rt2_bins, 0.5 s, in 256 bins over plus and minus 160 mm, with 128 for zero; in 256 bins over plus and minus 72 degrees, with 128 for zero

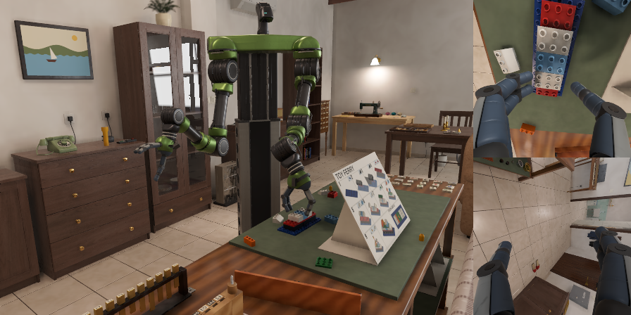R 467 -593 1055, 61 -60 -52, 36 -38 85, 126, tips 0 -75 146, 12 74 147, -12 74 147. L 666 -43 886, -1 -3 -100, 77 64 -3, 58, tips 0 38 145, 12 -37 146, -12 -37 146. Base. Camera 1833 -483 1350, -96 17 -20, 18 98 -3

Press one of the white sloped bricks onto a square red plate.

0 128 128 128 128 128 128 0 128 128 128 128 128 128 128 128 128 145 156 143 121 124 153 135 128 128 128 128 128 128 128 128 128 128 128 128
